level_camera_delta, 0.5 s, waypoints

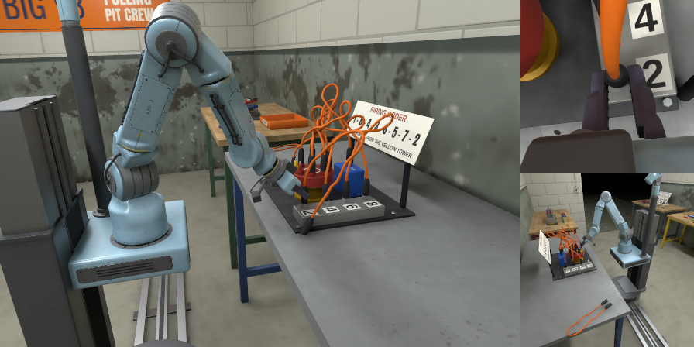R 101 364 883, 71 69 16, 24 -2 -97, 18. Base. Camera 1297, -1 33 94, 100 3 0

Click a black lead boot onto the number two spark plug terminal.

R501501501501500503482 B500500500
